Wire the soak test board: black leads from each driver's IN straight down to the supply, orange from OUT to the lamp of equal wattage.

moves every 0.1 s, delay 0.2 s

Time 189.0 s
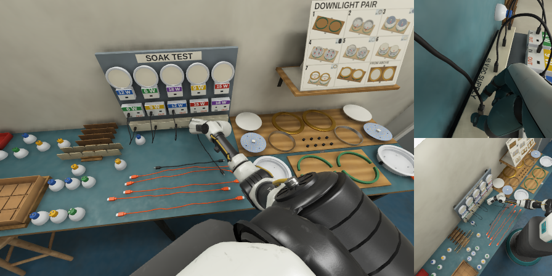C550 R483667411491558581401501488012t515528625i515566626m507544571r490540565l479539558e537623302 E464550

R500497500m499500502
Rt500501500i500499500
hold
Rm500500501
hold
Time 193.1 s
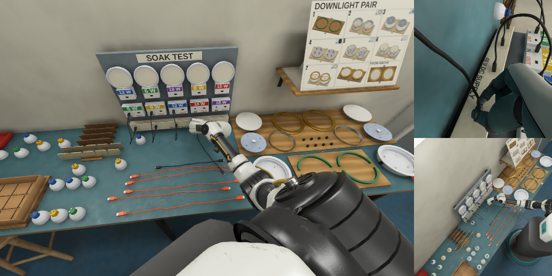C550 R483666411491556582401500489001t517535624i516556625m506545563r490542556l478542551e537623302 E464550

R501497503t506537481i507467481
R501497505t506537480
R501497507501500500500t506537480i508465480
Rl501500500
hold
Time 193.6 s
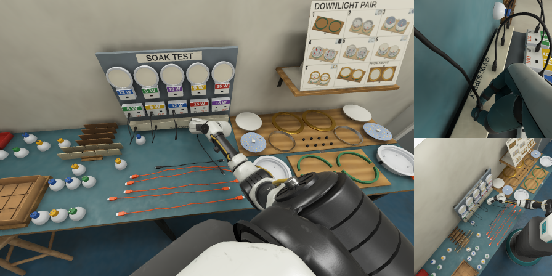C550 R482666412491557582401499489000t517536624i516556625m506545563r490543556l478542551e537623303 E464550

R501497505t504535481i508464479
hold
hold
Rt502535482
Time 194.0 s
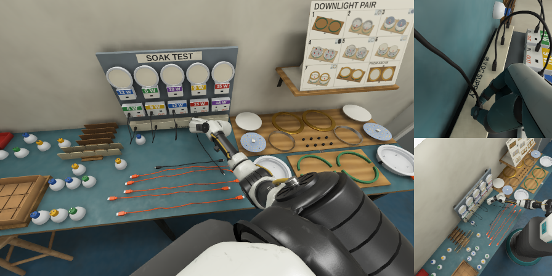C550 R482666413490557582401499489000t519537623i516557626m506545563r490543556l478542551e537623304 E464550

R502496504
R502494503
R502494505
R502496507
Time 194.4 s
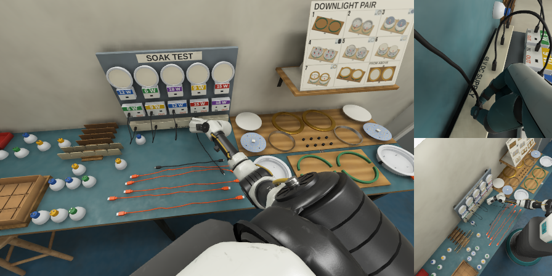C550 R483666413490557582401499489000t519537624i516557626m506545563r490543556l478542551e537623304 E464550

R502497509
R502497510t501534482i508463478
R501496510
hold
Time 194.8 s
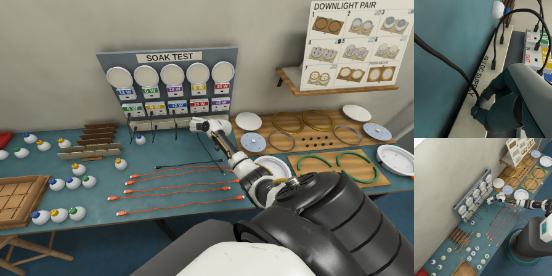C550 R483666414490557582401499488000t520538624i516557626m506545563r490543556l478542551e537622305 E464550

hold
R502495506t499534482
R503495505
R502495508
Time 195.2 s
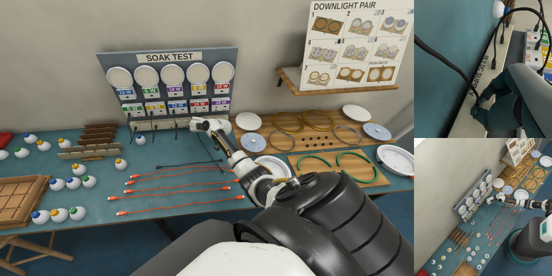C550 R483666414490557582401499488000t520538623i516557626m506545563r490543556l478542551e536622306 E464550

R501496511
R501496512t501534482
hold
hold
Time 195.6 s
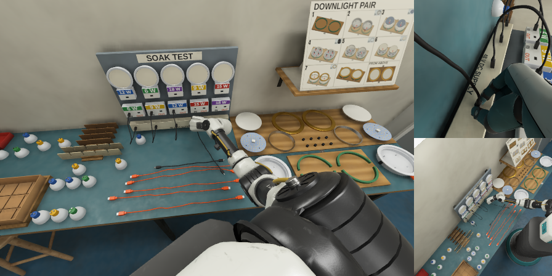C550 R483665416490556582401499488000t518538623i516558626m506545563r490543556l478542551e537622306 E464550

R502498505
hold
Rt501527487i506470485
R501499503t500510497i502489497
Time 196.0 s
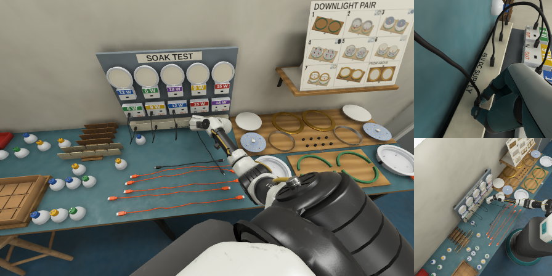C550 R483665416490557582401499489000t519538623i516558626m506545563r490543556l478542551e536621307 E464550

R501499502t500499500i500501500
R500499501500500500500t500497500i500503500
R499499500t500495500i499504499
R499498498t498492500i499506499m500498503r500498503l501498502
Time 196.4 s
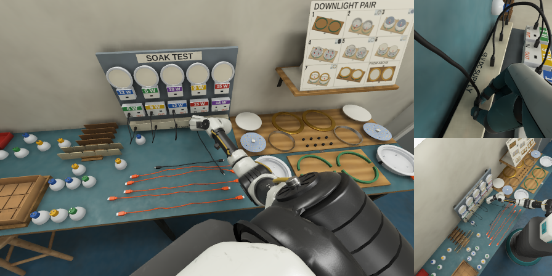C550 R483665415490556582401499489001t519536624i516560626m506545563r490543556l478542551e536621306 E464550

R499498497t497493500i499506499m500497505r500498506l501497503
R499498493500500502500t497496501m500499507r500499504l500498506
R499499490i499500500r500500502
R500499488500501503500i500499500m500500504r500500502l500500503
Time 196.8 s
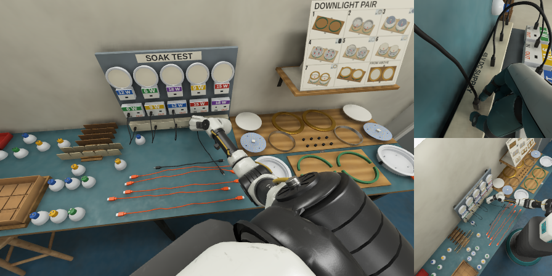C550 R482665414490557582401499488010t517529624i515566625m506542567r490541560l479539554e536621305 E464550

R500499489m500500502l500500502
R500499493501500502500m500500502r500500502
Rm500500502r500500502l500500502
R500498499500500500500m500501502
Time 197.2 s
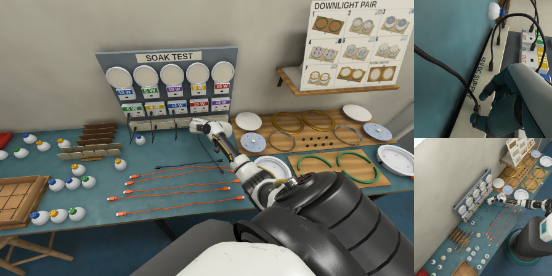C550 R482665411488556582401495489011t516528625i515566625m506542571r490541563l478539558e539623302 E464550

Rr500500502
Rm500501501
Rm500501501r500499501
Rr500499501
R500499499
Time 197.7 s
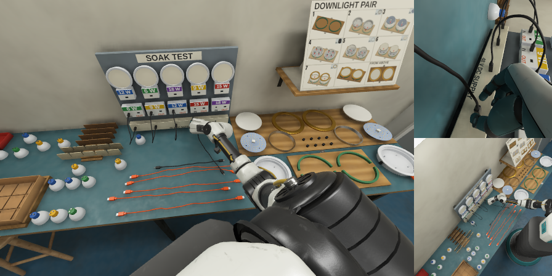C550 R483666410488556582401495489012t516528625i515566625m506543574r490541565l478539560e539623301 E464550

R501500499500500499500
R501501498
hold
R500499498
hold
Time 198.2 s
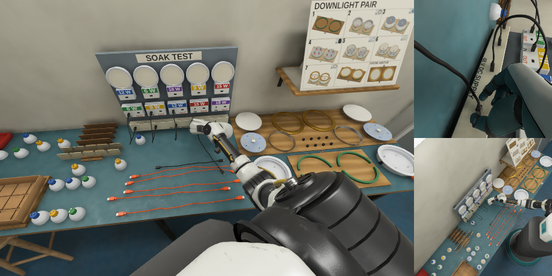C550 R483666410489556582401496489012t516528625i515566625m506544574r490540566l478539560e539623301 E464550

hold
Rt499506500i500497501
hold
Rt499506500i500495500
Rt500505500i501493500
Rt500505500i500493500
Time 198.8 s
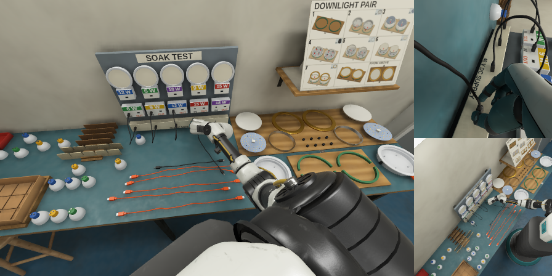C550 R483666410489556582401496489006t515533625i515564626m506544574r490540566l478539560e539624301 E464550

Rt500506500i501494500
Rt501507497i501493497
Rt502519492i503482492m500500497r500500498l501500498
Rt503529486i505472486r500500497
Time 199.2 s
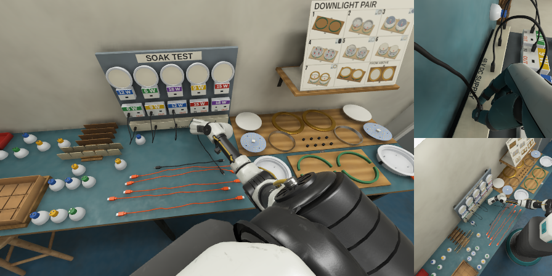C550 R483666410489556582401496489001t515536626i516559627m506544574r490540566l478539560e539624301 E464550

Rt504531485i506471485m500500497l501501497
R499497500501500500500t503530486i506471485m500500497r500500497
Rt503526487m500500497r500500497l501500497
R499496503m500500497l500500498
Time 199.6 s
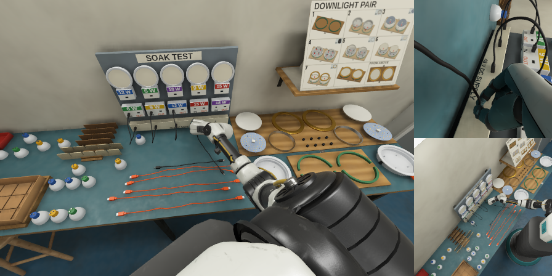C550 R483667410488556582401496489000t516541623i517554624m506544571r491540563l479540557e539624301 E464550

R499496505m500500497r500500497l500500498
R500496507m500500497l500500498
R500496509m500500497r499501497l500501498
R500496511
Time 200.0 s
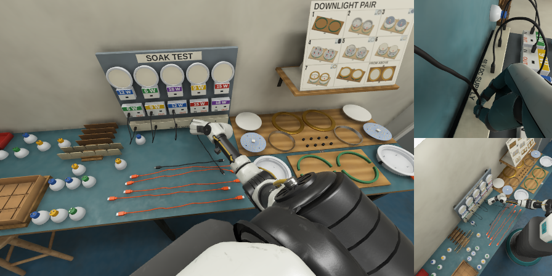C550 R483667410488557582401495489000t516541623i517554624m507544567r491540560l479540554e539624302 E464550

R500496513m500500497l500501498
R500495514
R500495516m500501498r500501499l500501498
R500495517
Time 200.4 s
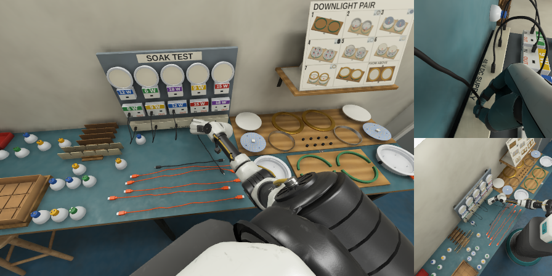C550 R483667412488557581401495488000t517541623i517554624m507544564r490541557l478541552e539623304 E464550

hold
Rr500502499
hold
hold
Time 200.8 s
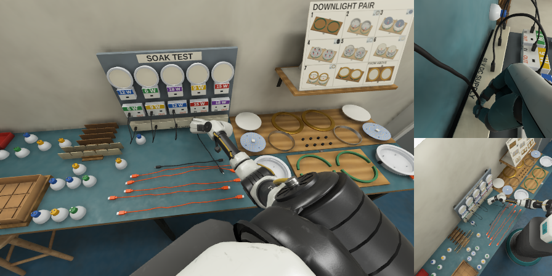C550 R483667413487557581401495488000t517541623i517554624m507545562r490542556l478542551e538622306 E464550

R500497510t502523489i504477489m500500501r500500501l500500501
R500497506501501500500t500510496i501490496m500499505r500499502
R499498503t499493500i499505500m500499508r500499505l501498505
R499498501500500500500t498488501i498511501m500499509r500498505l501497508
Rt498487502i498513502r500499504
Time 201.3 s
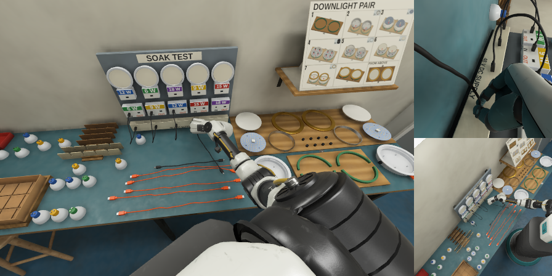C550 R483667412487557581401495488000t516540623i517554624m507544566r490542557l478542551e538622304 E464550

R499497501t499490501i498514502m500499503
R498497501501501499500t500497501i499506501m499500502r500500502
R498496501502501499500i499500500r500500502
Rt500501500i500497500m500500501r500500502
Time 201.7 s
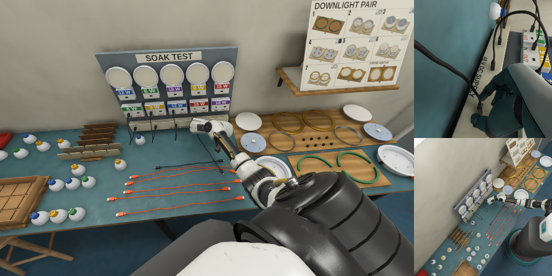C550 R483667412487557581401495488013t515527624i515567625m507543573r490541562l479539559e539622303 E464550

Rr500500502
hold
Rr500499501
Rt500499500i500501500r500499501
hold
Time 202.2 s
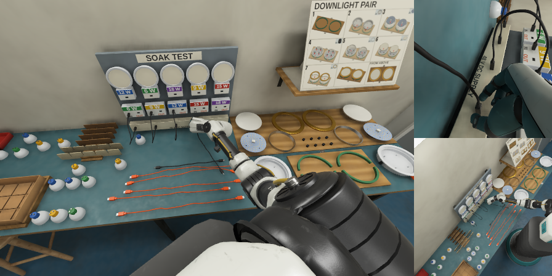C550 R482666412488556582401496489011t515528624i515565626m507543574r490541565l479539559e538623303 E464550

R500496497
R500494494
R501493492
R501492490
R501491487
